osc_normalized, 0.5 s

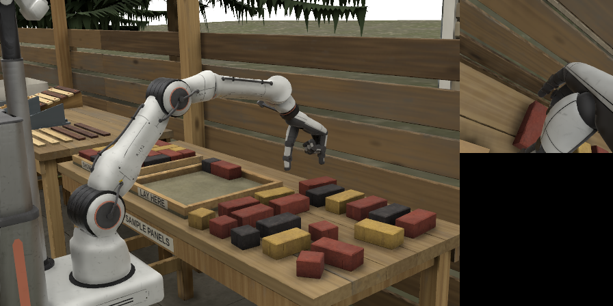R 845 63 104, -2 0 -100, 99 -12 -2, 83, tips 21 -5 176, 21 137 178, 9 62 105, -14 57 94, -31 55 85. Base. Camera -466 -1337 630, 56 79 -25, 81 -59 -3

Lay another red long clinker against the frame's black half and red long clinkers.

[0.091, -0.248, -0.084, 0.000, -0.005, -0.010, -0.22, 0.000, 0.000, 0.000, 0.000, 0.000, 0.000, 0.000, 0.000, 0.000, 0.000, 0.000, 0.000, 0.000, 0.000, 0.000, 0.000, 0.000, 0.000]
